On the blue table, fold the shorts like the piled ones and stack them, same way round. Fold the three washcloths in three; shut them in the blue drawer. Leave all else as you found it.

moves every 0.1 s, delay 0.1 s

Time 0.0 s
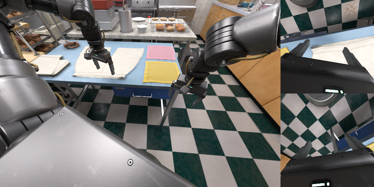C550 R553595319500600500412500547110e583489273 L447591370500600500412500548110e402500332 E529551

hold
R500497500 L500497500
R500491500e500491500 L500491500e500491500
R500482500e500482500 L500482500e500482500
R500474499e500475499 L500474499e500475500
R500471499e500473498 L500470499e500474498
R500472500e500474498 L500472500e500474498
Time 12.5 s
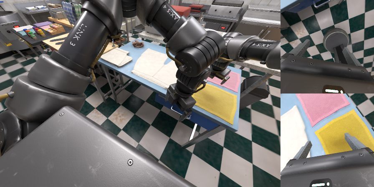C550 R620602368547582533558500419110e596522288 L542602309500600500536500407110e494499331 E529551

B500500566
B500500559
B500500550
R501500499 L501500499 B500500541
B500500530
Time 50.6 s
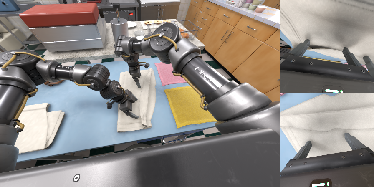C554 R504630373524597499498500400110e528541333 L499630316550586503494500600110e404554315 E491554

R525500504 L522500503
R527500504 L523500503500500498500e520500506
R528500503 L523499503e521501506
R528500503500500499500 L524499504501500498500e520503505
R528499504 L526499503500500497500e520506504
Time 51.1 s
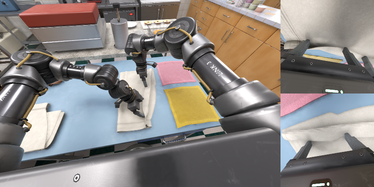C554 R515630375524597500498500400110e540539337 L509630318553585503494500600110e413555318 E491554

R528498504 L527499504500500497500e521506504
R529497504 L528498504500500497500e521506504
R528496504 L528497504501500496500e518503504
R525494504 L523495503501500496500e515504502
R520494503 L516495503501499497500e509504501
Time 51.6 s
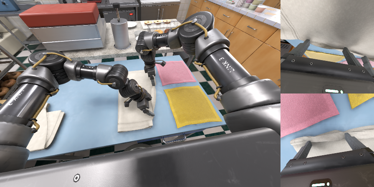C554 R528628377524597500498500400110e552535339 L522628319557582504494500600110e422556320 E491554

R512495502 L508495501500500498500e504503500
hold
L500500500500500499500
R500500500
L500500500
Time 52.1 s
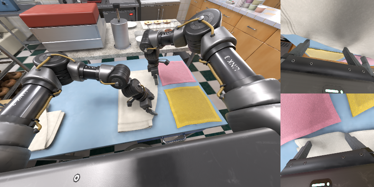C554 R532628377524597500498500400110e555535340 L524628320559581504493500600110e423558320 E491554

hold
R502497499500499501493 L500497499500500501493
R506493499500498502500 L499493498500499503500
R509487498500498503487 L498487495500498505489
R510482496500498504500 L497482493500498505500
R509479494500498504493e516490500 L497479491499498505493e510471502
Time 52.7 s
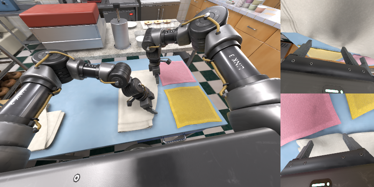C554 R534625377521598500500500400097e562531339 L524625319555583505492500600097e425552321 E491554

R509478494500497503500e522480495 L496479491499499505500
R506483495500498503500 L496483493499499505500
R504490497500499502500
R501498499
L500500500
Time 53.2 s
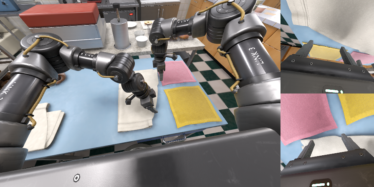C554 R537617375517599501503500400090e568525338 L522617316550587505490500599090e428543321 E491554

hold
B499500500
B491500500
B476500500
B460500500
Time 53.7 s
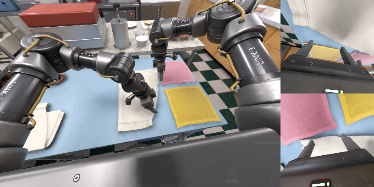C554 R537617374517599500503500400090e569525335 L522617315550587505490501599090e429543318 E491554

B450500500
B445500500
L501498496501500500500 B447500500
L500501502 B455500500
B470500500
